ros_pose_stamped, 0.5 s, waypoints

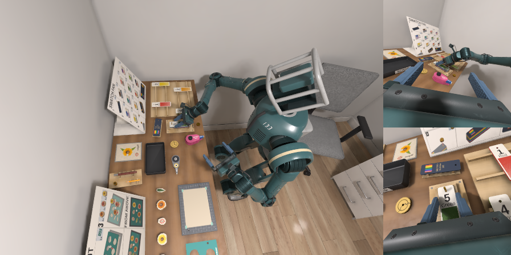R 530 -181 39, 71 0 -70, 0 -100 0, 41. L 361 104 186, 46 -89 -7, -88 -46 9, 110. Base. Camera 585 491 1004, -13 -54 -83, -99 12 7
right_pose: {position: {x: 0.5304, y: -0.1811, z: 0.0385}, orientation: {x: 0.922, y: 0.003, z: 0.387, w: 0.000}}
right_gripper: {position: 0.0407}
left_pose: {position: {x: 0.3605, y: 0.1036, z: 0.1861}, orientation: {x: 0.641, y: -0.351, z: 0.565, w: 0.382}}
left_gripper: {position: 0.1100}
base: {forward: 0.0000, left: 0.0000, turn_left: 0.000}

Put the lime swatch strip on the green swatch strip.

right_pose: {position: {x: 0.5304, y: -0.1811, z: 0.0435}, orientation: {x: 0.922, y: 0.004, z: 0.386, w: 0.001}}
right_gripper: {position: 0.0560}
left_pose: {position: {x: 0.3605, y: 0.1036, z: 0.1861}, orientation: {x: 0.641, y: -0.353, z: 0.566, w: 0.380}}
base: {forward: 0.0004, left: -0.0004, turn_left: -0.001}
